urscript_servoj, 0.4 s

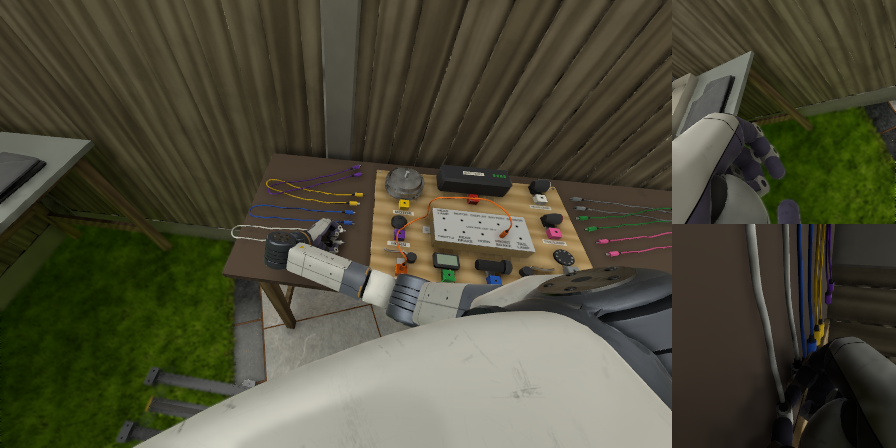R joints 22 4 -48 76 -38 -110 41, 484 -188 802, -31 -70 -64, 91 -41 1, 2, tips 17 35 106, 18 59 107, 6 44 72, -10 40 64, -21 39 58. L joints -19 63 51 125 73 -92 12, 390 469 1137, 0 0 -100, -100 1 0, 10, tips 17 -29 107, 18 -65 108, 6 -43 74, -10 -40 66, -21 -40 59. Torso joints 773. Base. Head -22 55. Camera 116 -27 1474, 53 -22 -82, -38 -93 0
servoj([0.3898, 0.0750, -0.8315, 1.3298, -0.6567, -1.9138, 0.7156]) # right
rq_move(251) # right
set_thumb([0.017, 0.035, 0.106]) # right
set_index([0.018, 0.059, 0.107]) # right
set_middle([0.006, 0.044, 0.072]) # right
set_ring([-0.010, 0.040, 0.064]) # right
set_little([-0.021, 0.039, 0.058]) # right
servoj([-0.3252, 1.0950, 0.8888, 2.1773, 1.2812, -1.6066, 0.2105]) # left
rq_move(229) # left
set_thumb([0.017, -0.029, 0.107]) # left
set_index([0.018, -0.065, 0.108]) # left
set_middle([0.006, -0.043, 0.074]) # left
set_ring([-0.010, -0.040, 0.066]) # left
set_little([-0.021, -0.040, 0.059]) # left
set_torso([0.773])
set_base([0.000, 0.000, 0.0000])
set_head([-0.3871, 0.9589])

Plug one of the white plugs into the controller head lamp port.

servoj([0.3892, 0.0842, -0.8308, 1.3733, -0.6562, -1.9428, 0.6863]) # right
rq_move(255) # right
set_thumb([0.021, 0.062, 0.086]) # right
set_index([0.024, 0.033, 0.087]) # right
set_middle([0.007, 0.044, 0.067]) # right
set_ring([-0.010, 0.040, 0.060]) # right
set_little([-0.020, 0.040, 0.055]) # right
servoj([-0.3252, 1.0939, 0.8911, 2.1779, 1.2819, -1.6082, 0.2096]) # left
rq_move(228) # left
set_index([0.017, -0.064, 0.108]) # left
set_base([0.000, 0.000, -0.0001])
